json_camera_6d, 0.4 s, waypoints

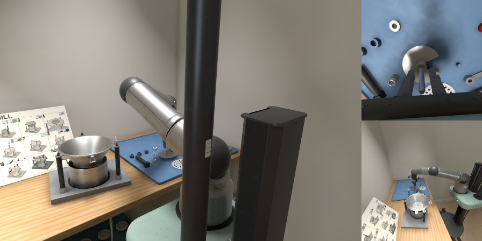R -64 127 1274, -2 96 29, 95 -7 30, 30. Base. Camera 567, 2 -96 -29
{"arm": {"position": [-0.064, 0.127, 1.274], "rotation": [-0.311, -0.284, 0.907, 0.950, -0.071, 0.303], "gripper": 0.030}, "base": [0.000, 0.000, 0.000]}

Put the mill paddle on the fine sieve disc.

{"arm": {"position": [-0.064, 0.129, 1.274], "rotation": [-0.310, -0.285, 0.907, 0.950, -0.071, 0.303], "gripper": 0.000}, "base": [0.000, 0.000, 0.000]}
